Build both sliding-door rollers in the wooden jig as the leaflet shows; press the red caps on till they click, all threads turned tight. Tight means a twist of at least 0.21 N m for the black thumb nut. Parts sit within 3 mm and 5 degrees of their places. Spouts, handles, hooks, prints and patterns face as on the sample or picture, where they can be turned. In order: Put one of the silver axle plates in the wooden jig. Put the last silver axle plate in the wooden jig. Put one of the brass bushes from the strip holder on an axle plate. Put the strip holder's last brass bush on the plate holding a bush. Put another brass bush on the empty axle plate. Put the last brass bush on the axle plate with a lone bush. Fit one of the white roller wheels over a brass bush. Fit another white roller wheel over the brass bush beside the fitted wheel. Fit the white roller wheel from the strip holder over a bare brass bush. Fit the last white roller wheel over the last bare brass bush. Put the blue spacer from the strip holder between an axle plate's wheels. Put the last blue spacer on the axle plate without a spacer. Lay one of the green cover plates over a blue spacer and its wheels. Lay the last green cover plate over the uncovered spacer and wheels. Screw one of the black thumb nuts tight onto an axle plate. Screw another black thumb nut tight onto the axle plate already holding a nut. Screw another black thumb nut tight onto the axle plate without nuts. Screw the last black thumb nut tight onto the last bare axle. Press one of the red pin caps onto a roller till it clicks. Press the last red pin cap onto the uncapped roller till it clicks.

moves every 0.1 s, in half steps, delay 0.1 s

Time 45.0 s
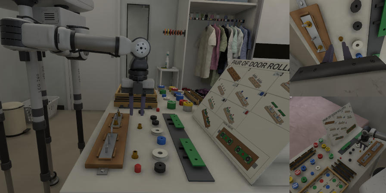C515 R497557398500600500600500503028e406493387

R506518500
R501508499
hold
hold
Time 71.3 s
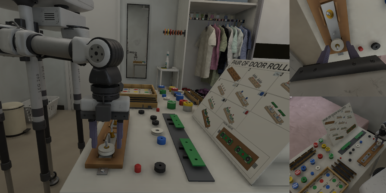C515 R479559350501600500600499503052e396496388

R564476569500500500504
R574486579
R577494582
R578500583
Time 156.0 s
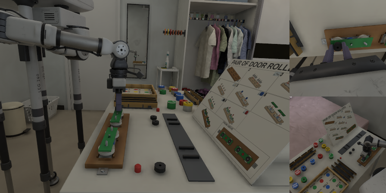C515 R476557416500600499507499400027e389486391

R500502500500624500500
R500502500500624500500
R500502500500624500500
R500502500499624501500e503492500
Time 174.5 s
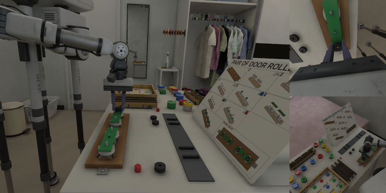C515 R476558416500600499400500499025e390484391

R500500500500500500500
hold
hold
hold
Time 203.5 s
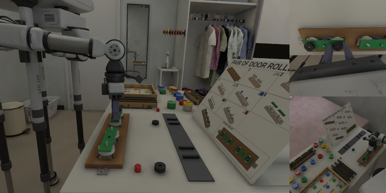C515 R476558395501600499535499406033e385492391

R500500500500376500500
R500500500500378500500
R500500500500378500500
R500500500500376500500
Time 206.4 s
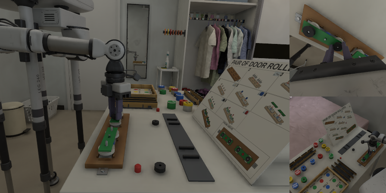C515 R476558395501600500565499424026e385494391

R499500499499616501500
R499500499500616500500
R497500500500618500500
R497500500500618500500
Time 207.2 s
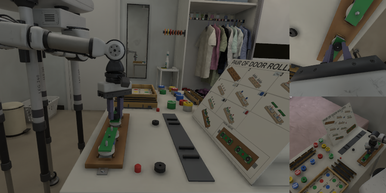C515 R476558395501600499422500438026e385491392

R497500500500578500500
R499498499500580500500
R499500499499580501500
R499500499499580501500
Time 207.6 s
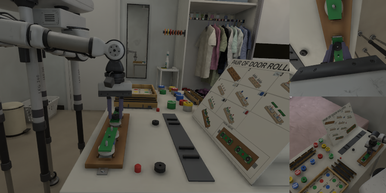C515 R476558395501600500401501488025e385489392

R499500499500576503500
R499500499501560501500
R500500500500476500500
hold
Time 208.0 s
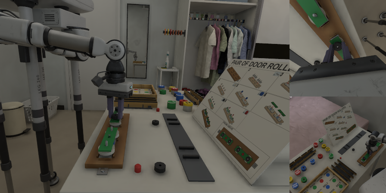C515 R476558395501600500405501530025e386487392

hold
R497500500500498500500
hold
R500500500500498500515
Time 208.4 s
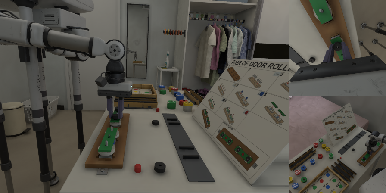C515 R476558395501600499401502513025e386488392

R500500500
hold
hold
hold
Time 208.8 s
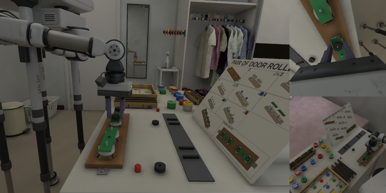C515 R476558395501600499401501512040e385488392

hold
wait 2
R500490500500468500500
R503476500499436501500
R517462506499410501500
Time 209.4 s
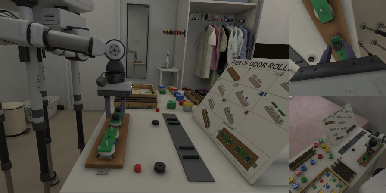C515 R476558395501600499401501510040e385487392

R538456513500396500500
R568464522500388500500
R592478529500386500503e592514478
R605494536500388500500
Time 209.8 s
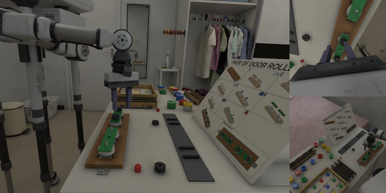C515 R484549397501600499421500438040e393486390

R606508535500388500500
R599528533500388500500
R586544529500390500500
R558554521499402499500
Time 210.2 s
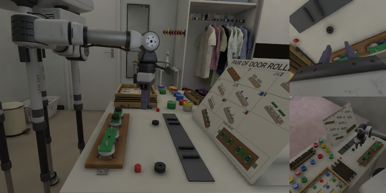C515 R505551405501600500490500400043e416490387

R531554511499418499500
R511538503499450499500
R503522500
hold
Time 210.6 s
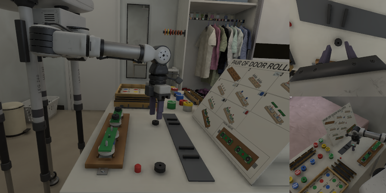C515 R514561408501600499546499411043e425496388

hold
R500500500
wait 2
R500506500
R500514500
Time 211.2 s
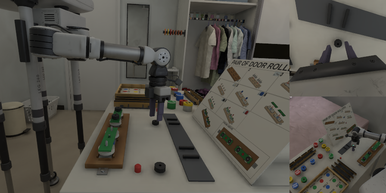C515 R514562408501600499547499412043e425497388

R501522499
R501524499500500500460
R500520500500500500460
R500512500500500500460
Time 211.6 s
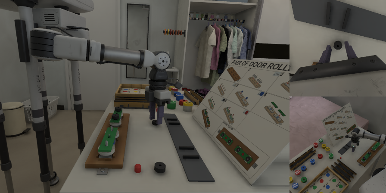C515 R514566407501600499547499412043e425499388

hold
hold
R500500500500500500466
hold
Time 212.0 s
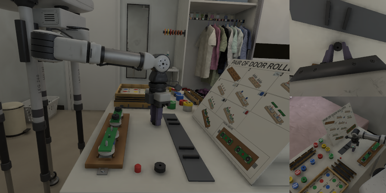C515 R514567407501600499547499412027e425499388

hold
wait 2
R499492499500474500500
R497480497500446500500
R489462489500422500500
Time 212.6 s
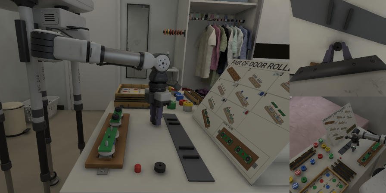C515 R514566407501600499557499418026e425499388

R476452476501412501500e469482497
R459450456501406501500e448484496
R443456441500406500500e435486497
R432464430500406500500e422490499
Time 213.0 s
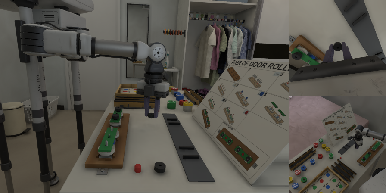C515 R509558403501600500591499459026e419496387

R429476427500404500500
R428486423500404500500
R429492424499404501500
R430494428499406501500
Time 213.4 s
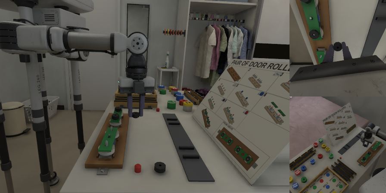C515 R493552385502600500594499533026e403495388

R436498434499406501500
R447502445500416500500
R462504459500430500500
R476506476500458500500
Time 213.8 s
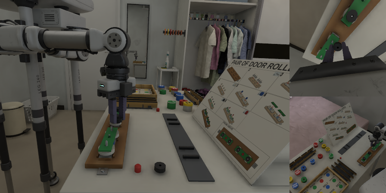C515 R481552373501600500557499582026e391496389

R489506489
hold
hold
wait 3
R499502501
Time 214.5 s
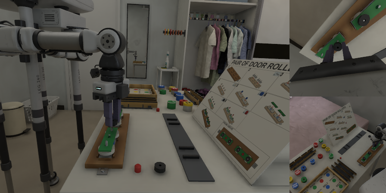C515 R478553370501600500547500589026e389497390

R496504504
R494506506
R496508504
R497512503
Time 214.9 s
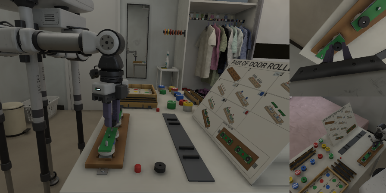C515 R478554371501600500547500588026e388497390

R499512501
R500512500
R501512499
R500510500
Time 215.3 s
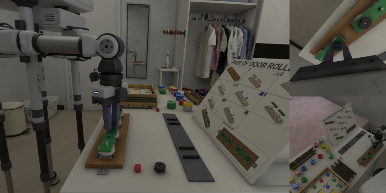C515 R477556371501600500547500588026e388498390

hold
hold
R500504500500546500500
R500504500500596500500
R500504500500620500500e500502500
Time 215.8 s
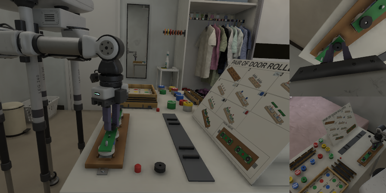C515 R477557371501600500549500587026e388498390

R500504500500622500500
R500504500500622500500
R500504500500622500500
R500506500503622500500
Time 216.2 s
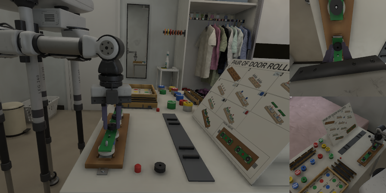C515 R477557371501600499599499513026e388498390

R500506500503624500500e500502500
R500504500500624500500
R500504500500622500500
R500504500501622501500
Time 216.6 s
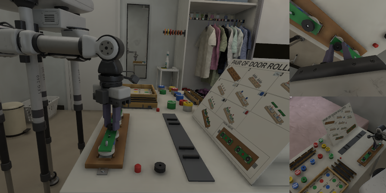C515 R477557371501600499574499432026e388497390

R500504500501622501500e497502500
R500504500500624500500
R500504500501624499500
R500504500503622500500
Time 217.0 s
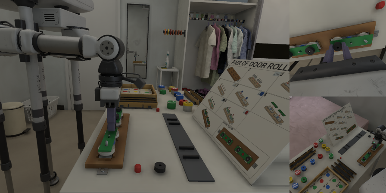C515 R477557371501600499496499400026e388496390

R499504501501622501500
R499504501501622501500
R499504501500622500500
R499504501500622500500e500502500
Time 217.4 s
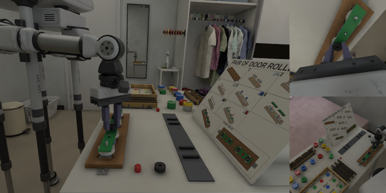C515 R477557371501600499422500438026e388495390

R499504501503624500500
R500504500503624500500
R500504500501622501500
R500504500500622500500
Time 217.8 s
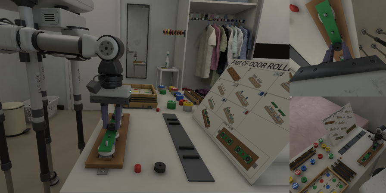C515 R477557371501600500402501520026e388494390

R500504500500622500500
R500504500500622500500
R500504500501608501510
R500504500500526500507
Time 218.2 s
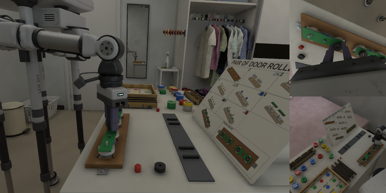C515 R477557371501600499451501587026e388491391

R500504500500438500500
R500504500500388500500
R501502501500376500500e499518499
R501500501500376500500
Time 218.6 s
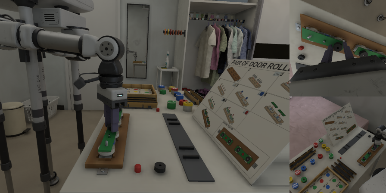C515 R477558371501600499434501575033e388492391

R500500500500376500500
R500500500499376499500
R500500500499376499500
R500500500500378500500
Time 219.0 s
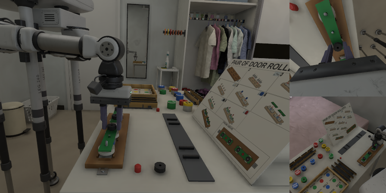C515 R477558371501600500400501497033e388494390

R500500500500378500500
R500500500500376500500
R500500500499376499500e497512500
R500500500499376499500
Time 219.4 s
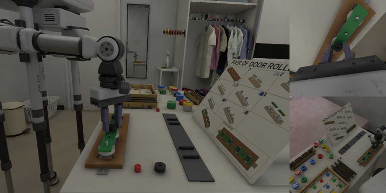C515 R477558371501600500439500421033e388495390

R500500500500378500500
R500500500499378501500
R500500500500376500500
R500500500500376500500
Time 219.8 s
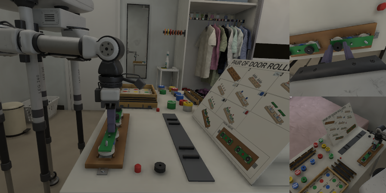C515 R477557371501600500522499402033e388496390

R500500500499378499500
R500500500499376499500
R500500500500376500500e497510500
R500500500500378500500
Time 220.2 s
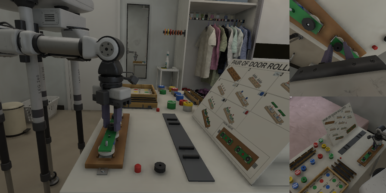C515 R477558371501600499589498455033e387497390

R500500500500378500500
R500500500500376500500
R500500500499376501467
R500500500499376499500
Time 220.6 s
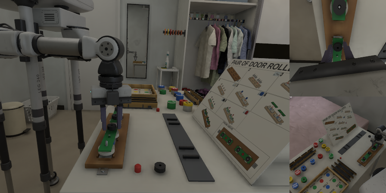C515 R477557371501600500592499540033e388498390

R500500500499384499500e500508500
R500500500500426500500
hold
R500502500500496500500
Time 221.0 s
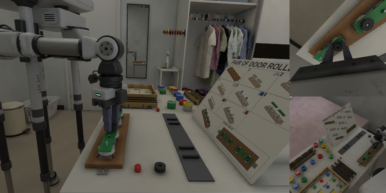C515 R477557371501600500540500592027e387499390

hold
hold
hold
R500502500500548500500
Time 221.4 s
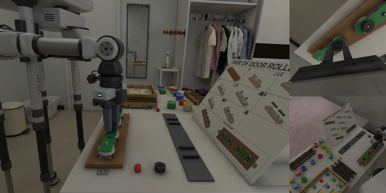C515 R477557371501600500538500593027e387499390

R500502500500598500500
R500502500501622501500
R500502500501622501500
R500502500500624500500
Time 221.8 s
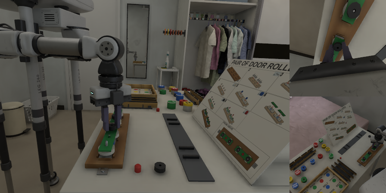C515 R477557371501600499586499550027e388498390

R500502500500624500500e500504500
R500502500503624500500
R500502500503624500500
R500502500500624500500
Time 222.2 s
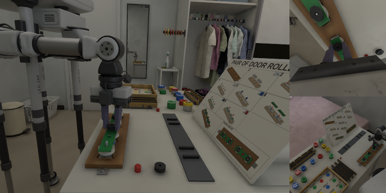C515 R477557371501600500594499465027e388498390

R500502500500622500500
R500502500501622501500
R500502500501624501500
R500502500500624500500e500500500
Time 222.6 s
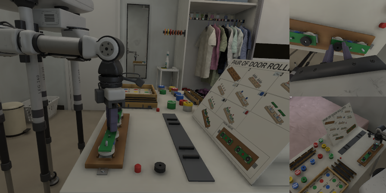C515 R477557371501600499533499406027e388497390

R500502500500624500500
R500502500503624500500
R500502500503624500500
R500502500501624499500
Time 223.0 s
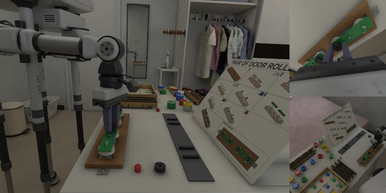C515 R477557371501600499448500415027e388496390

R500502500500624500500e500498500
R500502500501624501500
R500502500503624500500
R500502500501622499500
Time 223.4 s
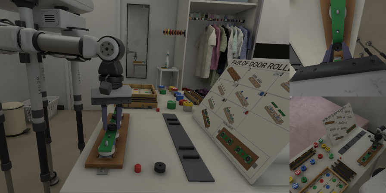C515 R477558371501600499401501486027e388495390

R500502500500622500500
R500502500500624500500e500494500
R500502500500624500500
R500502500500624500500
